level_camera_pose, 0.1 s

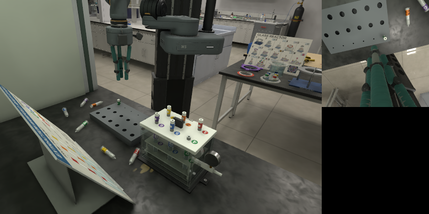R -154 295 801, 0 100 0, -98 0 18, 23. Camera 485, 2 48 88, 100 -5 0
R462574450500600500402500518023

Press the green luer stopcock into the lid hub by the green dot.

R456580458500600500402500519023
